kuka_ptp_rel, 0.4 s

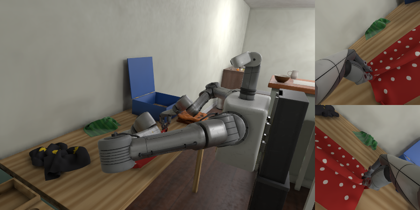R joints 63 68 -81 142 30 -78 94, 533 -184 856, 4 1 -100, 100 6 4, 0, tips 17 41 135, 26 52 135, 6 52 136, -11 51 131. L joints 62 68 -79 139 31 -75 90, 551 185 853, 4 -1 -100, -99 9 -4, 0, tips 17 -43 134, 26 -55 136, 7 -52 135, -11 -51 131. Torso joints 622. Base. Camera -34 971 1426, 46 -84 -31, -86 -50 7

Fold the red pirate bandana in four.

R: PTP_REL {A1 -14.36, A2 -5.52, A3 11.47, A4 1.77, A5 -5.68, A6 -7.36, A7 -7.23}
R: GRIP(0.2)
L: PTP_REL {A1 -3.45, A2 -0.06, A3 -1.54, A4 2.07, A5 -5.18, A6 -0.75, A7 1.42}
SET_torso({t1 1.0})
